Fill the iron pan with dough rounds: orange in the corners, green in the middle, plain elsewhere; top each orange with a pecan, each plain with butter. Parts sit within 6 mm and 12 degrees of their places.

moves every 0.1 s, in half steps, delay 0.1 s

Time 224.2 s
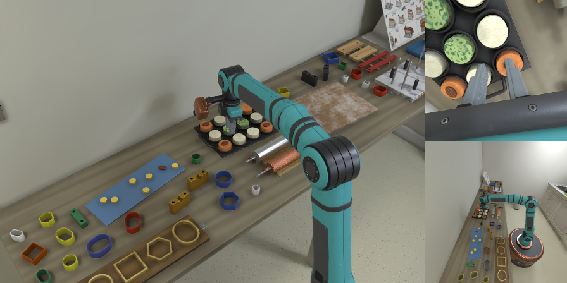C542 R511776571500600500529500404026

R368498424500526500500
R370498423499526502500
R370498424500526502500
R370496426500524502500
R368498424500524502500
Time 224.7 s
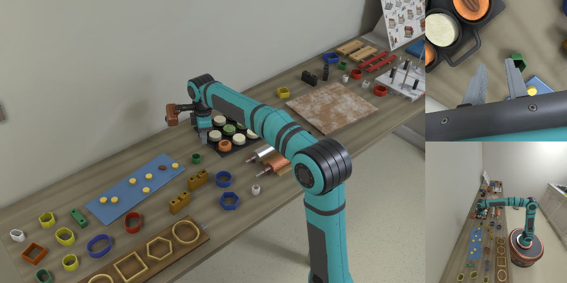C542 R485776557500600500512500401026

R368502425500524502500
R370508424500526502500
R376520427500526500500
R385534433500524500500
R413548449500518500500
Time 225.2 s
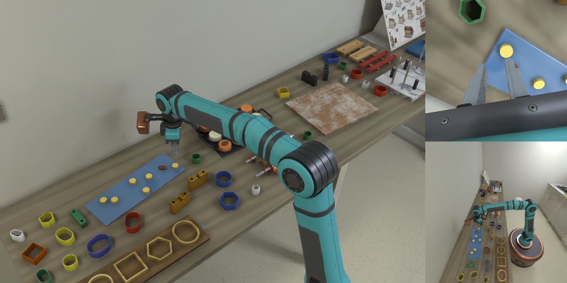C542 R460779543500600500495500400026

R444550467500512502500
R473536482
hold
hold
hold
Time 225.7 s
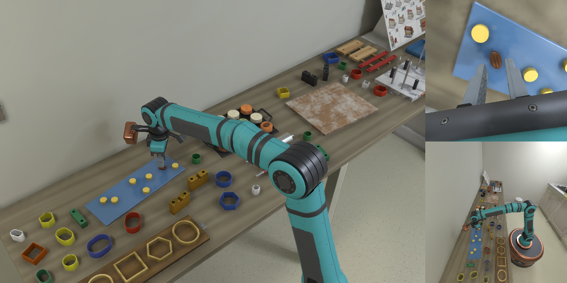C542 R453786539500600500490500401026

hold
R502516498
R502530500
R502538500
R502530500
R502516498
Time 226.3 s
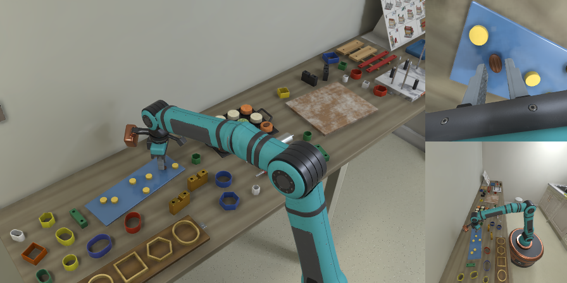C542 R453791539500600500490500401026

hold
hold
R500498498500502500491
R500498498
hold
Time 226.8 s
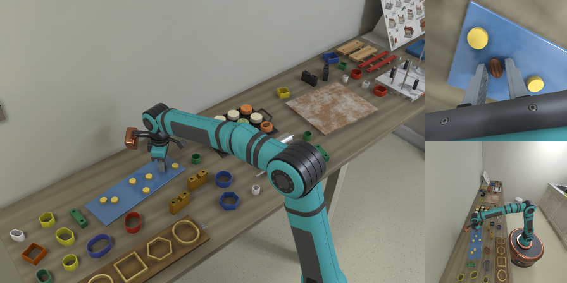C542 R453792539500600500489500401018

hold
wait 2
R502478498
R504454502502498500500
R520424516502494500500
R540406538502488500500
